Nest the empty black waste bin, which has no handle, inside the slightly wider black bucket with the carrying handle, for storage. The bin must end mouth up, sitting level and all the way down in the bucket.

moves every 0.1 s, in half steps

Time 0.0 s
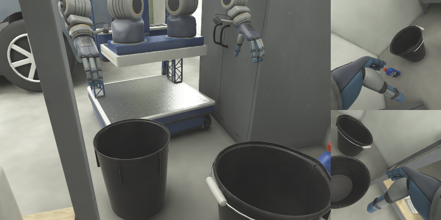C526 R448549424500600500543500410081t513490603i518589604m503590605r489590602e437429482 L573547467500600500457500590081t513510603i518411604m503411605r489410602e553426523

R500498502t500501500i500499500m500499500r500499500 L500498502
R500500504500498500500t500512501i500488501m500488500r500488500
R500504506498496500500t500512501i500486501
R500514512496492498500t500514500i500487500m500488500r500489500
R497524520496486496500t500512500i500489500m500488500r500489500
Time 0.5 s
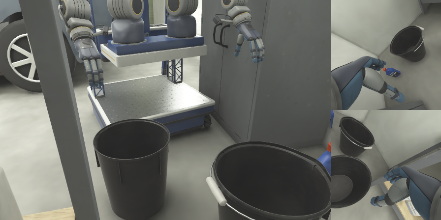C526 R448551426501600499547498412057t513504604i518573605m503576605r490576602e436430481 L573547468500600500457500590081t513510603i518411604m503411605r489410602e553426523

R497534528496482496500t500511500i500494500m500488500r500488500
R499542532494478496500t500506500i500495500m500495500r500495500
R497550534494478494500t500501500i500499500m500498500r500495500
R497556532494478494500t500508499i500494499m500498499
R499558532494478496500t499500500i500499500m500499500
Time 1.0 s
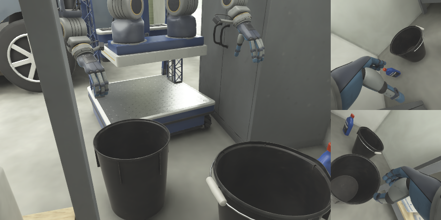C526 R447565434506600494563492423038t513515604i518565605m503567605r490566602e427440473 L573547468500600500457500590081t513510603i518411604m503411605r489410602e553426523

R499560530494478496500t501513498i500492499m500495499
R497562530494480496500t500498500i500500501m500498500
R497564528494480496500i500501500
R499564526496482496500
R499564526496484496500
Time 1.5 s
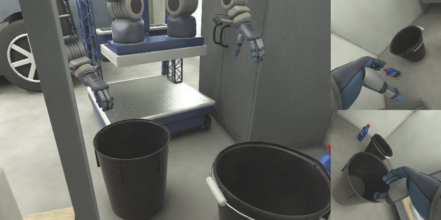C526 R447582441511599491576486436038t512514604i518565605m503564605r490565602e416457464 L573547467500600500457500590081t513510603i518411604m503411605r489410602e553426523

R497558522496486496500
R497548518496488498500
R500534512498490498500
R500522508498494500500
R500510504
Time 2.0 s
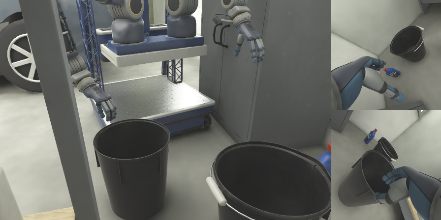C526 R447592445514598490581483444038t512514604i518565605m503564605r490565602e411470460 L573547467500600500457500590081t513510603i518411604m503411605r489410602e553426523

R500502502500500500500
hold
hold
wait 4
R498510500t500505500i500496500m500496500r500495500
R498526500
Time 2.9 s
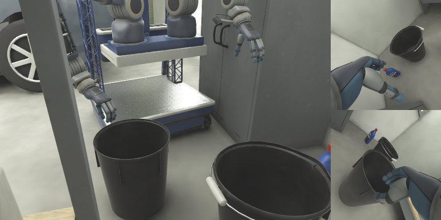C526 R447594445514598490581483444034t512516604i518563605m503562605r490563602e410471460 L573547467500600500457500590081t513510603i518411604m503411605r489410602e553426523

R498540500i500496500m500496500r500494500
R500548500t500503500i500496500m500496500r500494500
R504550498t500503500i500496500m500496500r500494500
R506546496t500503500i500496500m500496500r500494500
R506536496t500503500i500496500m500496500r500494500
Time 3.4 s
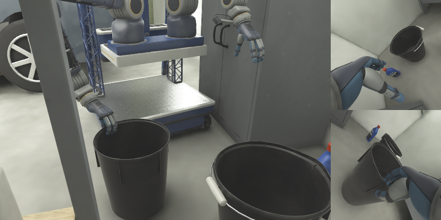C526 R447607444514598490581483444023t513521604i518557605m503556605r490554602e409484456 L573547467500600500457500590081t513510603i518411604m503411605r489410602e553426523

R504526498t500504500i500496500m500496500r500494500
Ri500496500m500496500r500494500
R500502500t500504500i500496500m500496500r500494500
Rt500504500i500496500m500496500r500494500
Rt500504500i500496500m500496500r500495499
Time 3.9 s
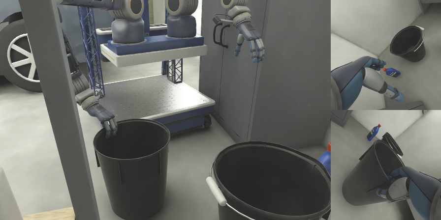C526 R448610444514598490581483444012t513526604i518551605m503550605r489546603e409488455 L573547467500600500457500590081t513510603i518411604m503411605r489410602e553426523

Rt500504500i500496500m500496500r500499499
Rt500504500i500496500m500495500
Rt500505500i500495500m500495500
Rt500499500i500495500m500495500
Rt501506498i500497498m500499499r501498499
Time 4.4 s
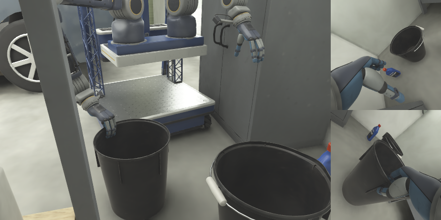C526 R448610444514598490581483444004t512528605i518546606m503544606r489546603e409488455 L573547467500600500457500590081t513510603i518411604m503411605r489410602e553426523

Rt502519492i499490495m500497497r501496498
Rt504529486i499485492m500494496r501495498
R498492502496500494500t504524489r500496498
R498486500490500488500t503519491i500487494m501495498 L500498500
R498476502485500479500t504521490i502486493m501494497
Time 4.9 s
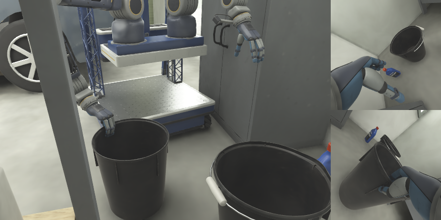C526 R448608444520597486580475445000t512534603i514545604m503543604r489545602e407489457 L573547467500600500457500590081t513510603i518411604m503411605r489410602e553426523

R498464502481500475500t504524488i503484492m501493496r501496498
R496446502481500473500t504526486i500482491m501492496r501495498
R496430502485500477500m501493496
R500410500491500486500
R504394498i500481491
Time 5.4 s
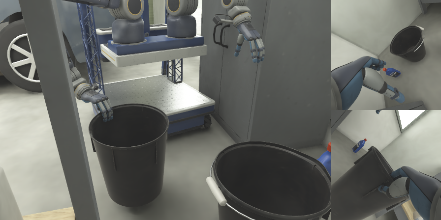C526 R448590444536590475574456449000t513534603i516546605m505543604r490545602e400483464 L573547467500600500457500590081t513510603i518411604m503411605r489410602e553426523

R506388498
R508388496
R512388494
R516390495
R520392493
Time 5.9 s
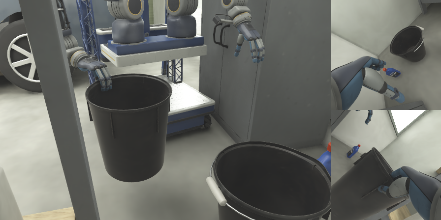C526 R451561442536590475574456449000t513534603i517546605m505543604r490545602e410453472 L573547467500600500457500590081t513510603i518411604m503411605r489410602e553426523

R524392489
R533394485
R541400482496502496500
R553408476
R563416470498502498500t502526486r501494497
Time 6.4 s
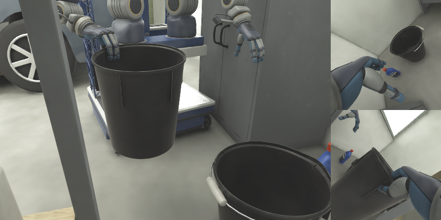C526 R462535437536590475573456448000t513534603i517546605m505543604r490545602e428430485 L573547467500600500457500590081t513510603i518411604m503411605r489410602e553426523

R575430467
R584444463
R592462460496502496500
R596476458
R596488458498502498500
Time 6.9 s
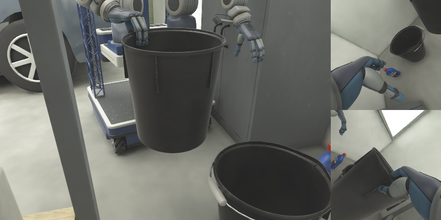C526 R487525426536590474572456447000t513534603i517546605m505543604r490545602e444423489 L573547467500600500457500590081t513510603i518411604m503411605r489410602e553426523

R598494458498502498500
R598496458496502498500e525518463
R598496456496502498500
R598494456
R598494458496502498500
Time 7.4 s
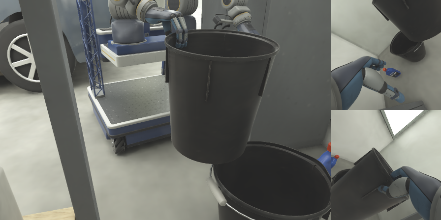C526 R513525415535590474572456446000t513534603i517546605m505542604r490545602e453427480 L573547467500600500457500590081t513510603i518411604m503411605r489410602e553426523

R596494456496504498500
R598496456t501526486
R596496458498502496500
R592494460
R577494465496502498500
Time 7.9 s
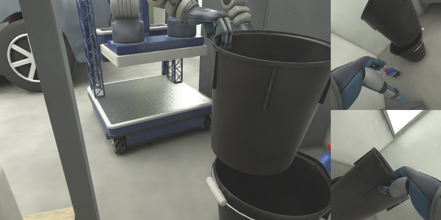C526 R539525403535590473570456444000t513534603i517546605m505543604r490545602e466434470 L573547467500600500457500590081t513510603i518411604m503411605r489410602e553426523

R561494472
R541494480
R525494487
hold
R502494500
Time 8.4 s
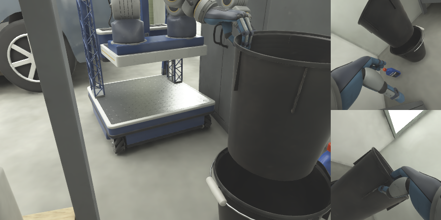C526 R548525399535590473570456444000t513534603i517546605m505543604r490545602e472438467 L573547467500600500457500590081t513510603i518411604m503411605r489410602e553426523

R498496500496502496500
hold
hold
R502506502496498496500
R504520504494498494500
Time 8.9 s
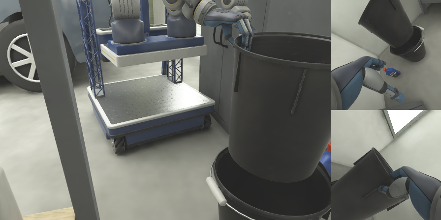C526 R548527399536589471570454445000t513534603i517546605m505543604r490545602e473438467 L573547467500600500457500590081t513510603i518411604m503411605r489410602e553426523

R504544504492500492500
R504566504492500490500t500525487
R502586504
R500596502496500496500
R500600500
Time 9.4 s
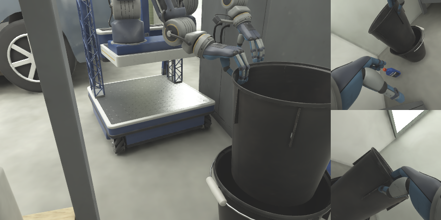C526 R549548400540586469568450446000t513534603i517546605m505543604r490545602e478451457 L573547467500600500457500590081t513510603i518411604m503411605r489410602e553426523

R500600500
R500600502
R498600502
R498600502
R500598500
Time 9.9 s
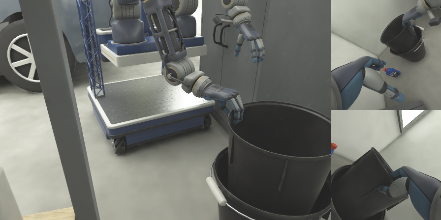C526 R549577400540586469568450446000t513534603i517546605m505543604r490545602e483473446 L573547467500600500457500590081t513510603i518411604m503411605r489410602e553426523

R500590500
R500578502
R500564502
R498552502498500500500
R500538500504500506500
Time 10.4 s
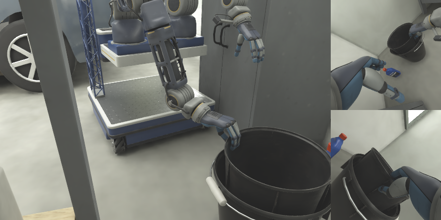C526 R549597400538587469568451446000t513534603i517546605m505543604r490545602e486493443 L573547467500600500457500590081t513510603i518411604m503411605r489410602e553426523

R502526498510500512500
R504518498515500519500
R502512498519500525500
R502510498521500527500
R502510498523500529500
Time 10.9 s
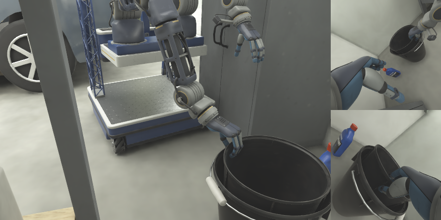C526 R549602400519597485576476440000t513534603i517545605m505542604r490544602e491491444 L573547467500600500457500590081t513510603i518411604m503411605r489410602e553426523

R502510496523502529500
R504510498521502527500
R502510498519500525500
R502512498515500521500
R502514498511500516500
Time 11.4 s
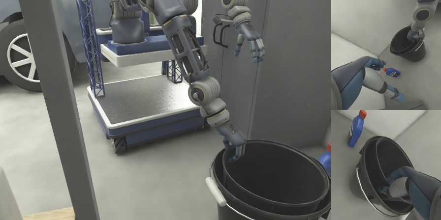C526 R549606400496600503578505437000t513533604i517544604m505541604r490543601e494492446 L573547467500600500457500590081t513510603i518411604m503411605r489410602e553426523

R504516498510500512500t501527485i499484491m499495497
R504512498508500508500
R502506500504500506500i499486492m500497498r500498499
R502502500i498488494m500499500
hold
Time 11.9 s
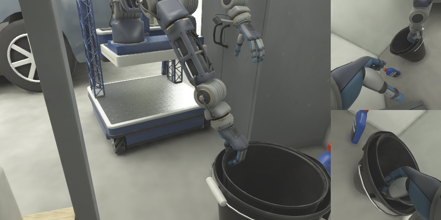C526 R549609399490599507577512438000t513532604i519544604m503541604r490542601e495496446 L573547467500600500457500590081t513510603i518411604m503411605r489410602e553426523

Ri498487494m500497499
hold
R500500500504498502500t499522490i498491496m500498499
R500500500t500508498i500497499m500499500r500499500
Rt500499500i501501500m500501500r500501500
Rt500497500i501503500m500503500r500503500
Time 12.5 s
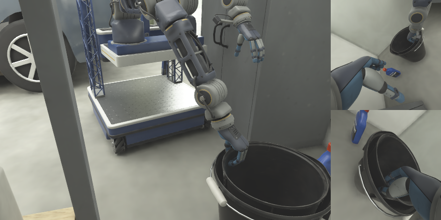C526 R549609399489599509578514438000t513531604i518545604m503542604r490543601e494497445 L573547467500600500457500590081t513510603i518411604m503411605r489410602e553426523

Rt500496500i502505500m500506500r500506500
Rt500493500i501509501m500511501r500508501
Rt500493500i500508501r500508501
Rt500492501i498504501r500506501
Rt500492501
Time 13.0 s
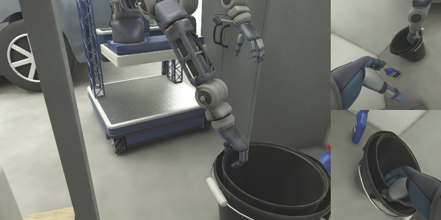C526 R549609399489599509578514438014t513527603i519554605m503553605r490553602e495497445 L573547467500600500457500590081t513510603i518411604m503411605r489410602e553426523

R498496502t500492501
R496490504
R494484506t500493501
R492480506
R492474506t500493502
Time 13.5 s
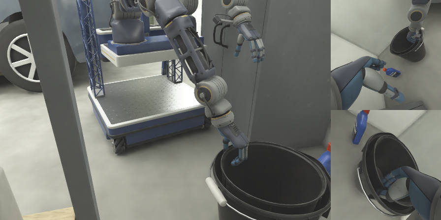C526 R549606400489599509578514439017t513524604i518554605m503553605r490554602e494494445 L573547467500600500457500590081t513510603i518411604m503411605r489410602e553426523

R494468506
R494456506498502498500
R492444506494502494500t500496501
R490432508490500488500t500499500
R486426511489500486500t500505499
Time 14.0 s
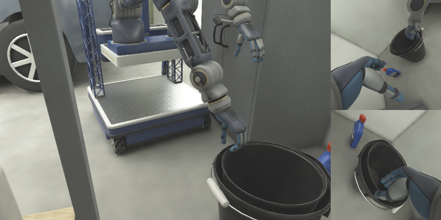C526 R547594401494600505578508438023t512519605i518554605m503553605r490554602e492481447 L573547467500600500457500590081t513510603i518411604m503411605r489410602e553426523

R481428513489500486500t500506499
R481438515490500488500
R485456513494500492500
R490470510
R494484506
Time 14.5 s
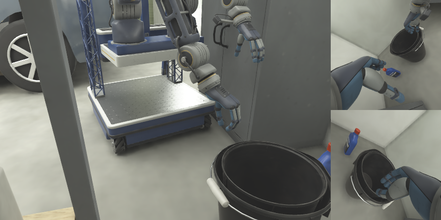C526 R543580404503600498578496437017t512524605i518554605m503553605r490554602e487466451 L573547467500600500457500590081t513510603i518411604m503411605r489410602e553426523

hold
hold
hold
R500490500t500488500i500512500m501513500r500512500
R500484500t500477500i500524500m501520501r500520501
R500486500t501471499i500530499m500533500r500533500
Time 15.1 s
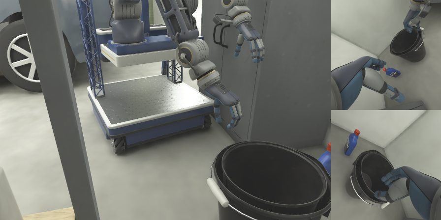C526 R543578404503600498578497437039t512514605i518566606m503565605r490565603e487465451 L573547467500600500457500590081t513510603i518411604m503411605r489410602e553426523

Rt501478499
Rt500485498m500515499
Ri500505499
hold
Rt500499500
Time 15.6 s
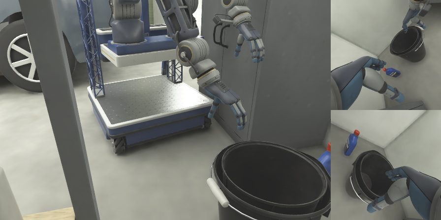C526 R543577404503600498578497437081t513490603i518589604m503589605r490590602e486464451 L573547467500600500457500590081t513510603i518411604m503411605r489410602e553426523

hold
hold
hold
hold
hold
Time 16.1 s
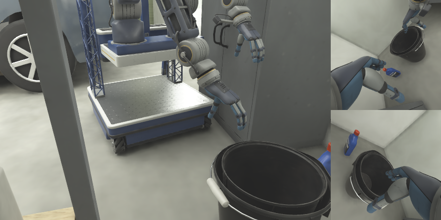C526 R543577404503600498578497437081t513489603i518589604m503590605r490590602e486464451 L573547467500600500457500590081t513510603i518411604m503411605r489410602e553426523

done
